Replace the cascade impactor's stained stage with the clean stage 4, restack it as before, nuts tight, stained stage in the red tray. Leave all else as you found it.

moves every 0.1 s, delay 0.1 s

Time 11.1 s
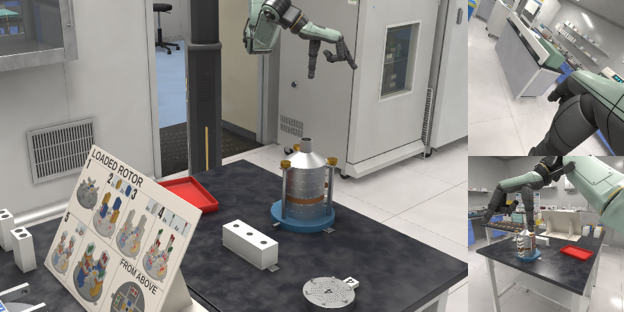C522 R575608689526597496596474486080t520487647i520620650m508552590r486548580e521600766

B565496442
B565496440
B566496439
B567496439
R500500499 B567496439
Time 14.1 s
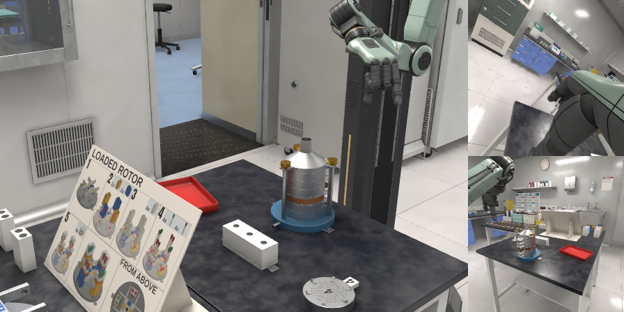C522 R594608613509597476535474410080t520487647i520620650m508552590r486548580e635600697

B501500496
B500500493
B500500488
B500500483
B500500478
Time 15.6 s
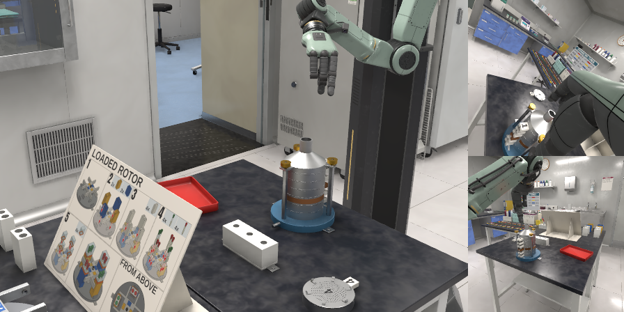C522 R558608636500597474502474403080t520487647i520620650m508552590r486548580e626600700

R499500501 B500500436
B500500434
B500500432
B500500432
B500500431
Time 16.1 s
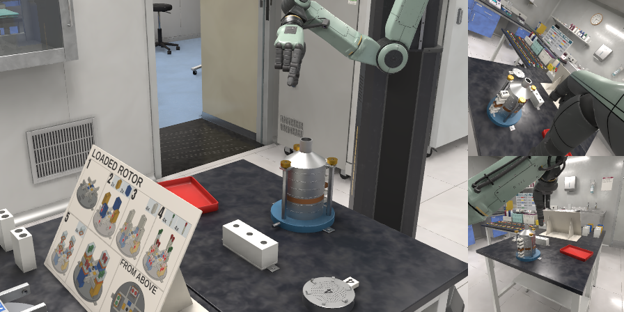C522 R538608661494597475478474406080t520487647i520620650m508552590r486548580e620600705

B501500431
B501500431
B500500432
B500500434
B500500435
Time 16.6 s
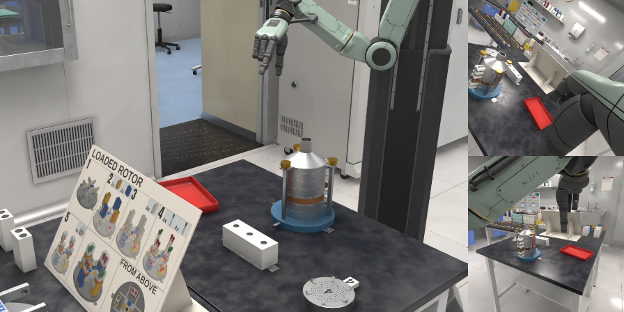C522 R525608691487597477454474415080t520487647i520620650m508552590r486548580e615600712

B500500437
B500500439
B501500442
B501500446
B500500450
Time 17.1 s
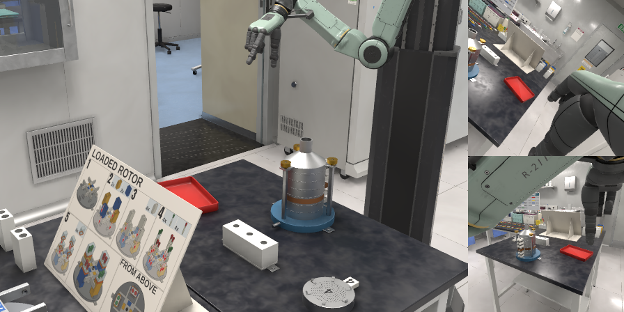C522 R520608719482597481435474428080t520487647i520620650m508552590r486548580e613600719

B500500454
R501499500 B500500458
B500500462
R500500499 B500500467
B500500472
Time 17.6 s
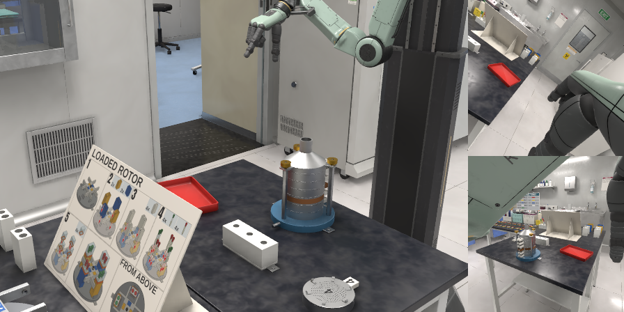C522 R521608740479597484424474440080t520487647i520620650m508552590r486548580e612600725

B500500477
B500500482
R500500499 B500500488
B500500494
hold
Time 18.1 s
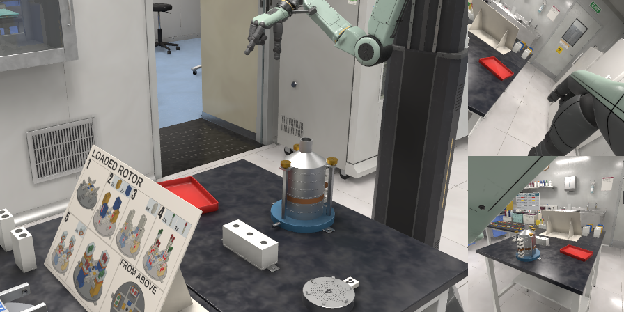C522 R522608748478597485420474445080t520487647i520620650m508552590r486548580e612600727

hold
R500501488501496500500t500501500i499500500
R501502473501492500500t500504501i499497500
R501503458502488500500t500508501i500494500
R501503447503485500500t500510501i500491500
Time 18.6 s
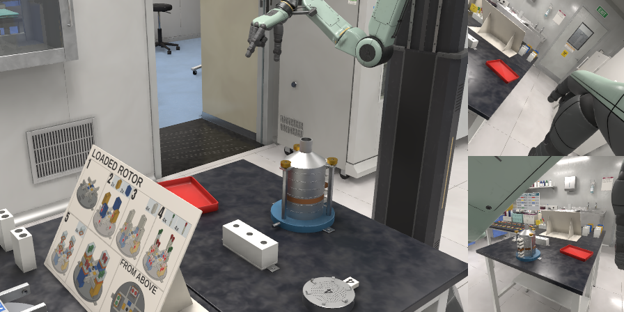C522 R522608741480597485425475439076t520490648i519617650m508552590r486548580e613601725

R502504441503483499500t500510500i500491499
R502504439502481499500t500510500i500490500
R501504438502481500500t500510500i500490500
R501504438502482500500t500511500i500490500
R502504437502481499500t500511500i500490500
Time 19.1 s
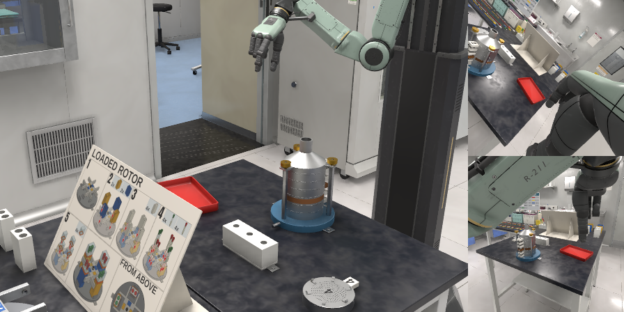C522 R523611707486598486449481416051t520507649i520601650m508552590r486548580e613602718

R502504437502481499500t500511500i500490500
R501504437502481500500t500510500i500490500
R501504437502482500500t500510500i500495500
R502504438502482500500t500499500
R502504437502481500500t500509499i501487498m500500498r500500498
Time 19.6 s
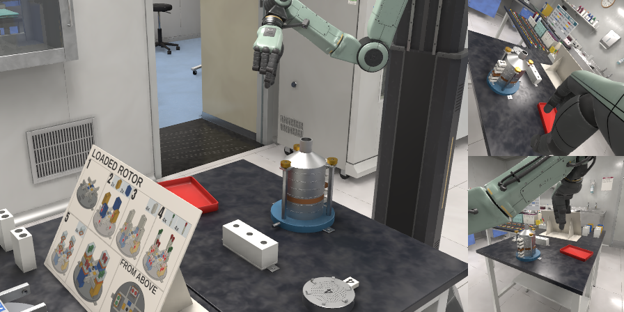C522 R525614673492599489482487403028t520523649i520588650m508552590r486548580e607601711

R501504437502481500500t499500500i500498500m500501500r500501500
R501504437502482499500t500503500m500500501
R501504437502482499500t500501500m500500501r500500501
R501504436502481500500
R502503436502481500500
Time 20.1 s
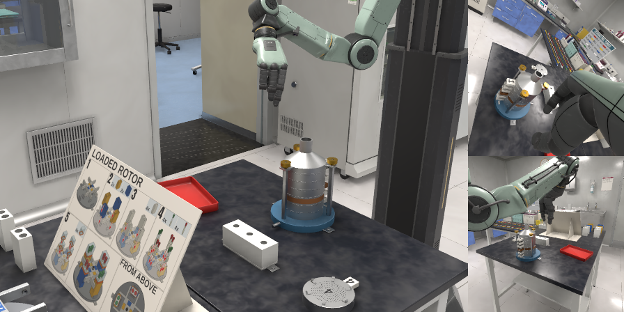C522 R526616638497600493517494402024t519526649i520586650m508552590r486549580e594596699

R502503437502482500500
R501503439502483500500
R501503441502483499500
R501503447501485500500
R501502454501487500500
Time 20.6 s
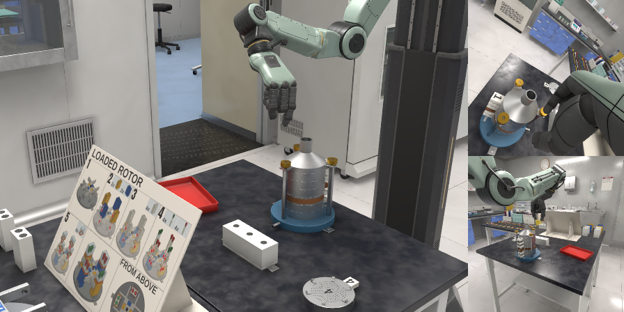C522 R528619605500600498549498413023t520527648i520586650m508552590r486548580e579583678

R501501460501489500500
R501501467500491500500
R500501476500493500500
R499500489
hold
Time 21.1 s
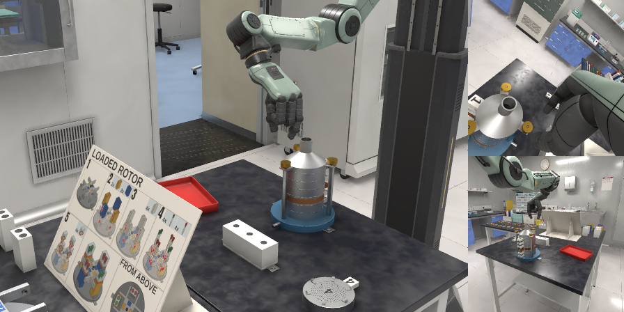C522 R528620587501600501564500423023t520527648i520586650m508552590r486548580e571568662

R499499501499500501500
hold
R502500500
R506502498
R509503497
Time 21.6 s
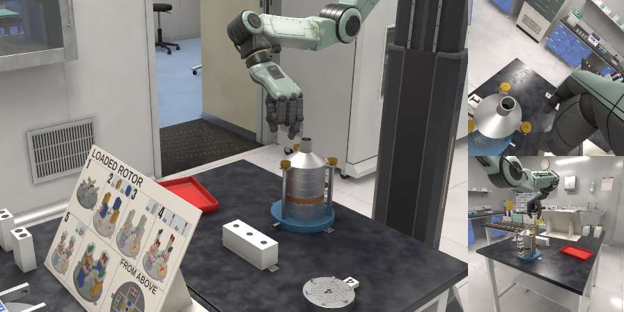C522 R529620587500600500564500423023t520527648i520586650m508552590r486548580e571568661

R506503498
R502501500
hold
hold
R500501500
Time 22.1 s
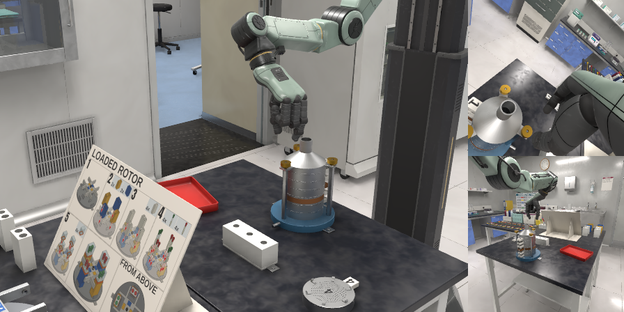C522 R531621587500600500564500423023t520527648i520586650m508552590r486548580e573570662

R500506500e500507500
R501515499e501516500
R501521499e501522500
R500523500e500523500
R500520500e500522501
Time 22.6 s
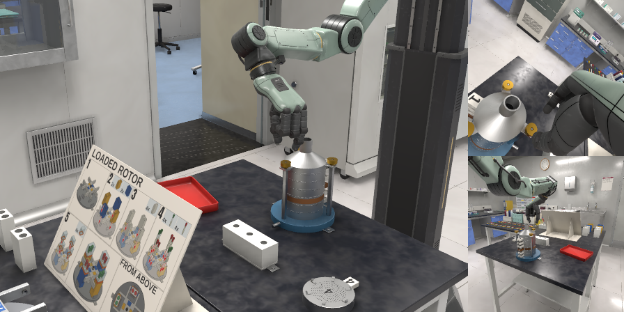C522 R531628586500600500564500423023t520527648i520586650m508552590r486548580e573576661

R500514500e500516500
R500506500
hold
hold
hold
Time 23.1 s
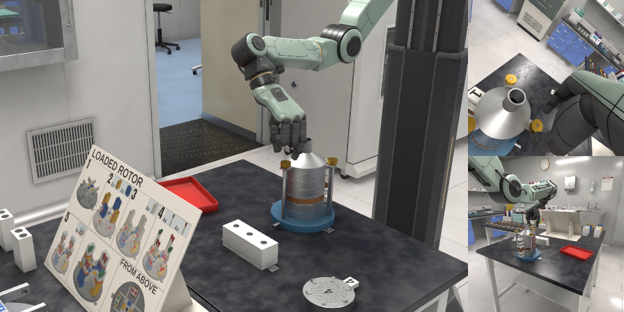C522 R531633586500600500564500423023t520527648i520586650m508552590r486548580e573582661

hold
R500508500
R500516500
R500515500
R500510500
R500505500
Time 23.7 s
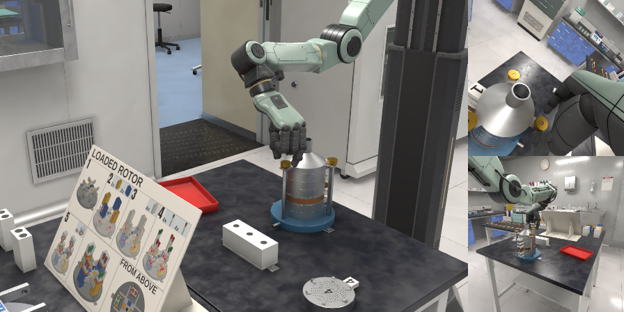C522 R531638586500600500564500423023t520527648i520586650m508552590r486548580e573582661

hold
R500500500
hold
R499500499t500502500i500498500
R491500492t500501500
R482500489t501511498i501489498m500500498r500500499
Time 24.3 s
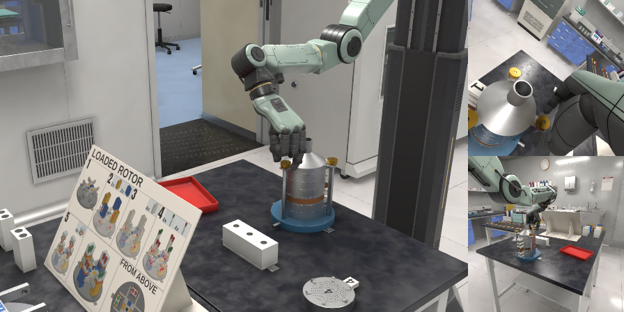C522 R531639586500600500564500423023t520527648i520585650m508552590r486548580e573582661

R478499500500501500500t500501500i500498500m500501500r501500500
R481499513i499500500m500500501
R502500512t501512497i502487496m500500499r500500498
R525500505t500499500i500500501m500500501r499500500
R524499514t500504500i501497500m500501500
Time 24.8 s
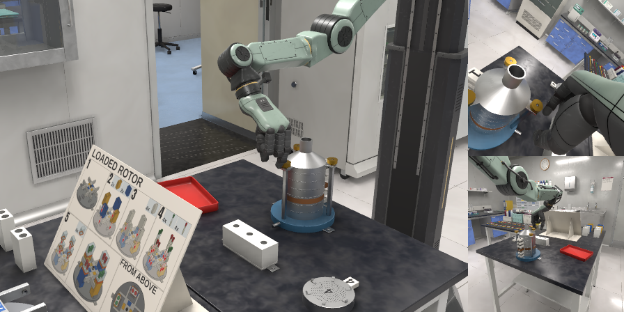C522 R523639587500600500563500423013t520533648i521578649m508552589r487548579e568577660

R518501534t499494502i499509502m500500501r500500501
R525505519i500502500
R535507481i501493499
R517504468
R487504483i500498500
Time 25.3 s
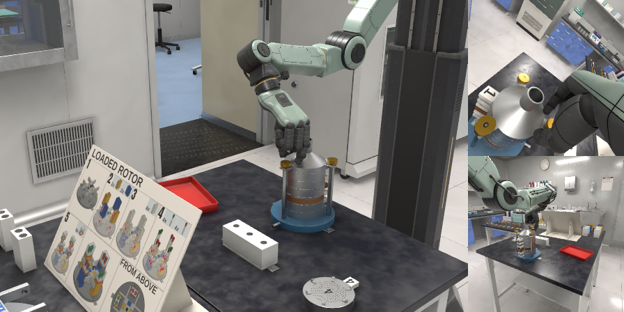C522 R536638589500600499563499422017t520532649i520584650m508552589r487548579e578588665

R478503486
R488500473t495500500i500499500
R491499477t494505499
R477499510t496509499
R474500534t499505499
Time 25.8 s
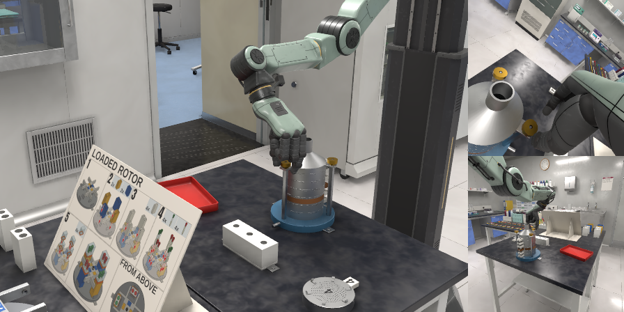C522 R530639578500600500563500423020t519528649i520582650m508552589r487548579e570574655

R497499526t501501500
R520499512t502499500
R520499520
R512499531i501493499
R520499504i502488498
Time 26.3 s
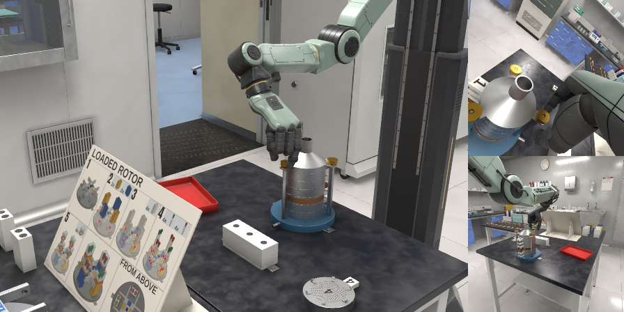C522 R529639590499600499563500422021t519531649i519591651m508552589r487548579e574584664

R528499471i501487498
R509502471i500496499
R483503486i500501500
R481501482
R492499469t495502500i499502501
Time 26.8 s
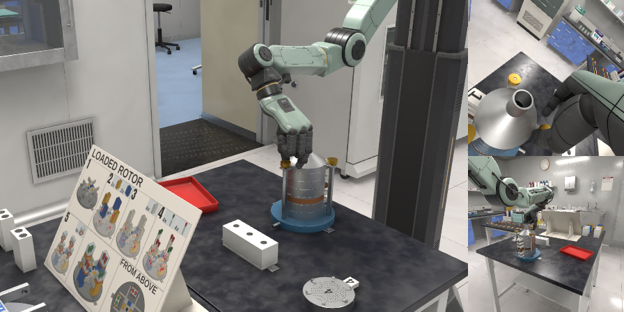C522 R534639585500600501563501423017t523529649i520579649m508552589r487548579e575584661

R487499485t495507499i499502501
R471500522t498510498
R478500534t500504499
R507499520499500500500t501500500
R523499512
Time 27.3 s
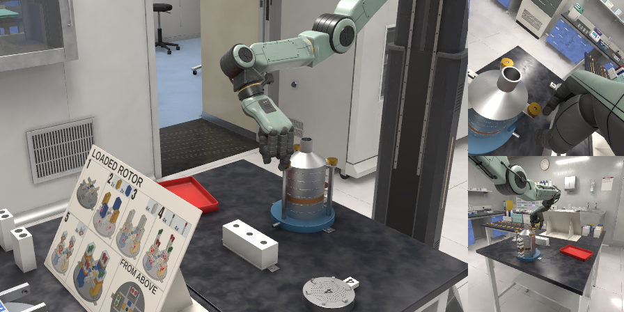C522 R524639586500600500563500423015t518533648i520582650m508552589r487548579e567575660

R517499525
R512498525t501499500i501492498
R523499493i502487498
R524500468i501490498
R500503476i500499500
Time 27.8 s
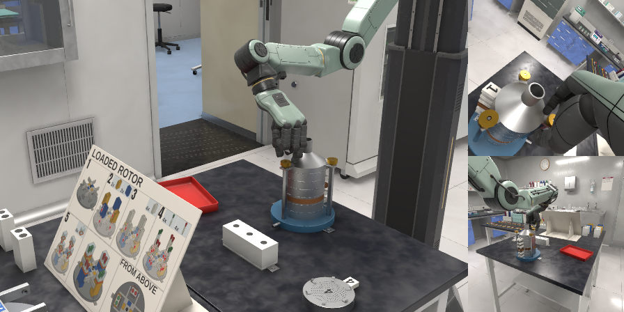C522 R534638591499600499563500423016t519531648i520581650m508552589r487548579e577588666

R480503486i500502500
R484500478i499503501
R493499470t495503500
R483499495t495509499
R469500530t499509499
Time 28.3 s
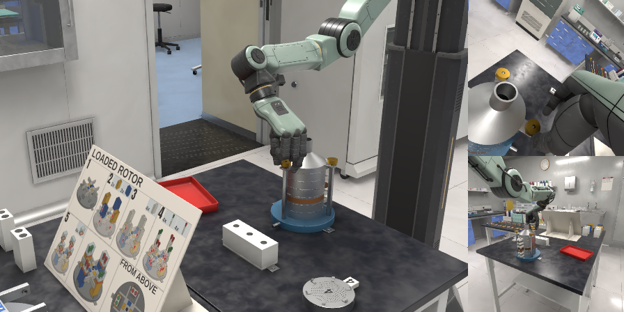C522 R531639579500600500563500423023t519525649i520581650m508552589r487548579e571575656

R486499532t500502500
R516499515t501499500
R522499514
R513499531t501499500i501495499
R515499517i502491498
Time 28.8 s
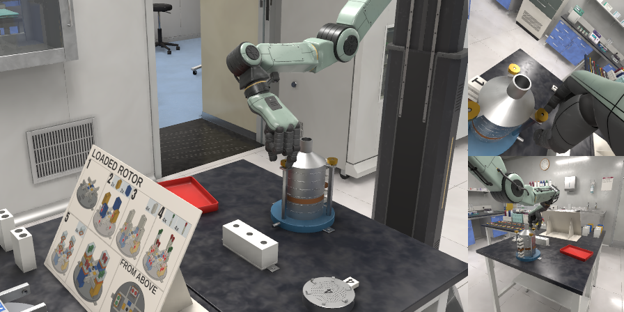C522 R529639589500600499563500423020t519531649i519589651m508552589r487548579e573583663

R528499480i502486498
R518500467i500493499
R490503482i499500500
R479503486
R488501474i499503501
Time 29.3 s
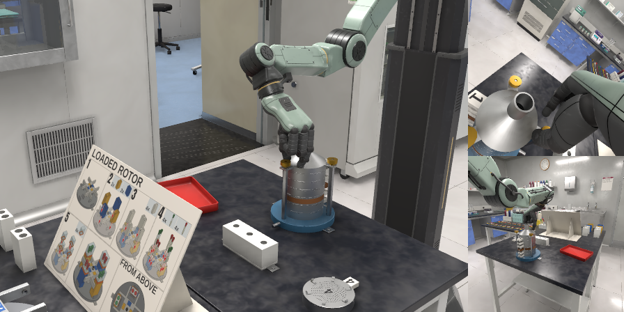C522 R534639585500600500564501423017t523530649i520578649m508552589r487548579e576584662

R492499474t496505499
R478499507t497509498i500501500
R472500534t499506499
R494499528t500501500
R520499512t501499500
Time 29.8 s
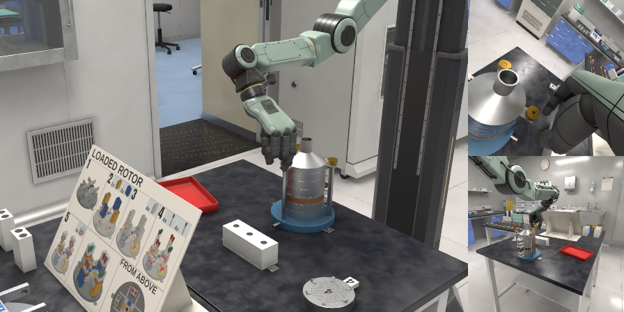C522 R524639585500600500564500423015t518532648i520581650m508552589r487548579e567575659

R521499518
R512499532t501499500i501494499
R518498508i501490499
R529499473i501488499
R511502470i500496500
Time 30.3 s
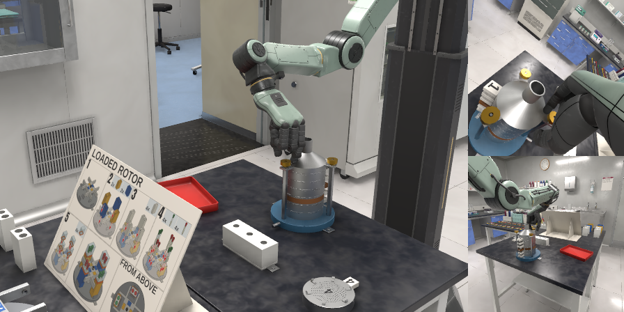C522 R533638593499600499563500423017t519531648i520583650m508552589r487548579e576588667

R484504486i500501500
R480501483
R491499469t496502500
R488499482t496506499
R473500519t498510499
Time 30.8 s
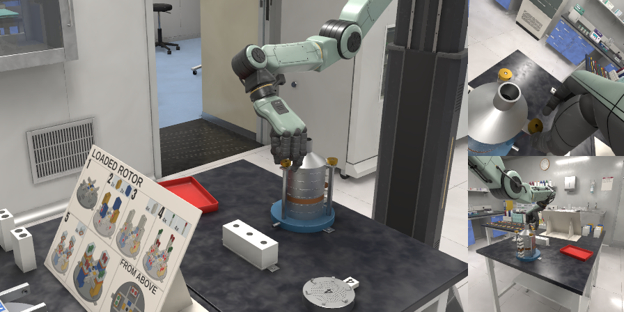C522 R531639579500600500563500423024t520524649i520581650m508552589r487548579e571577656

R477500535t500504500
R505499522t501500500
R523499513
R518499525
R513499525i501492499
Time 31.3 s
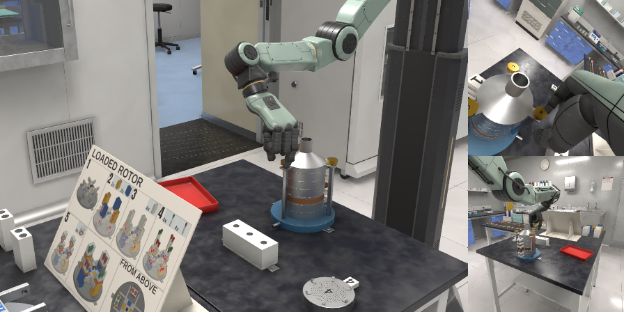C522 R528639588500600499563499422019t519532648i519588651m508552589r487548579e572582662

R524499493i501487498
R524499468i501491499
R500502476i500499500
R480503486i500502500
R484501478
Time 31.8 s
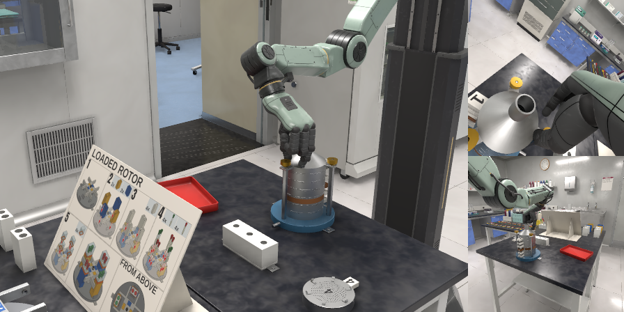C522 R535639586500600500564500423016t522531649i521579650m508552589r487548579e577585662

R493499468t495503500
R491499487t495508499
R485500516t499508499
R495500526t500502500
R510499522t501500500
